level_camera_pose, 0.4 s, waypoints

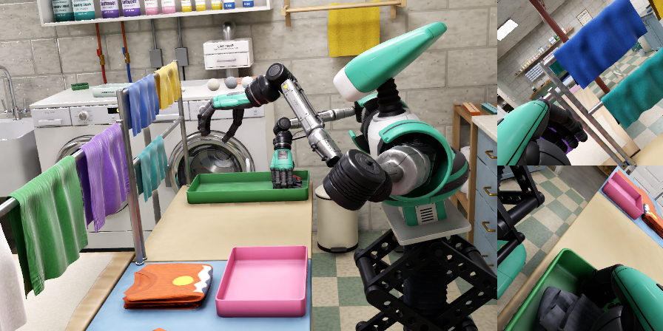R 87 655 1858, 1 100 -1, -10 -1 -99, 67, tips 15 6 124, 21 88 125, 4 88 125, -13 88 121, -27 86 110. L -105 334 1400, -41 91 10, 88 42 -23, 33, tips 15 -23 125, 21 -71 126, 4 -71 125, -13 -72 122, -27 -73 109. Base. Camera 675, -2 29 96, 100 8 0
R522664714501600499490499401067t500500500i500500500m500500500r500500500l500500500 L474583600459591510588542477033t500500500i500500500m500500500r500500500l500500500 B500500500

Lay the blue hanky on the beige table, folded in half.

R521647716501600502489502401066i500501500r500499500l499504498 L474583600459591510588542477034
